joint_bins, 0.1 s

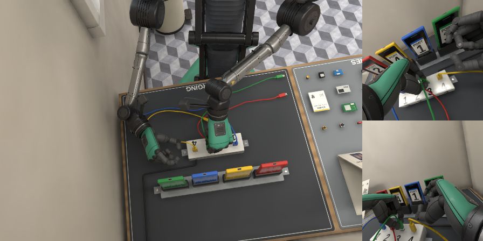R joints 20 3 10 52 100 -58 -56, 554 -108 116, 17 91 -37, 90 0 43, 16, tips 17 25 106, 17 69 108, 6 43 74, -10 40 66, -21 39 59. L joints 24 3 -46 78 -11 -66 72, 507 -25 66, 6 -20 -98, -95 -31 0, 0, tips 15 -36 124, 17 -55 125, 7 -45 63, -10 -43 56, -22 -42 51. Torso joints 390. Base. Camera 771 2 1021, -34 -13 -93, -10 99 -10

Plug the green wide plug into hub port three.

128 128 128 128 128 128 128 43 128 128 128 128 128 128 128 128 128 128 128 128 128 128 128 128 128 128 128 129 129 127 2 128 128 128 128 128 128 128 128 128 128 128 128 128 128 128 128 128 128 128
